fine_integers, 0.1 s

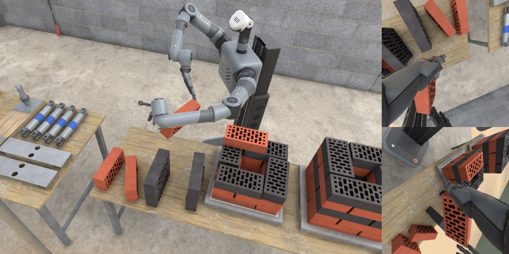R 449 92 440, 67 24 -71, -71 50 -50, 28, tips 58 103 74, 33 143 96, 6 152 102, -22 145 96. L 606 264 518, -18 -96 -22, -7 -21 97, 28, tips 58 -103 74, 33 -143 96, 6 -153 102, -23 -152 86. Base. Camera 732 1309 1455, -20 -66 -72, -97 24 5
44914,9201,44026,-12577,20028,-2123,2807,5808,10295,7364,3333,14272,9634,560,15232,10190,-2195,14491,9625,60648,26353,51779,17855,-1933,-1068,2827,5795,-10300,7395,3331,-14255,9628,560,-15300,10178,-2284,-15226,8556,0,0,0

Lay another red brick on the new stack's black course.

45863,9706,44960,-11056,20754,-2188,2816,5816,10294,7361,3311,14296,9609,560,15195,10240,-1896,12202,11610,59751,25290,52534,17334,-893,-1344,2773,5804,-10295,7397,3327,-14183,9713,560,-15244,10208,-1964,-12016,11602,-5420,196,-783
